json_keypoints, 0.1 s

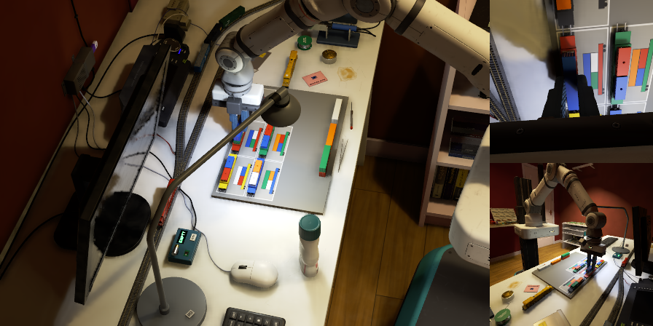R 706 28 50, 0 0 -100, -98 -21 0, 14. Base. Camera 68 1209 1421, 31 -59 -75, -90 -43 -4
{"arm": {"points": [706.1, 27.7, 170.5, 722.2, 31.2, 50.4, 689.4, 24.0, 50.5]}, "base": [0.0, 0.0, 0.000]}

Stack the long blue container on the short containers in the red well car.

{"arm": {"points": [705.5, 28.5, 168.1, 720.4, 31.6, 48.1, 690.2, 25.1, 48.2]}}
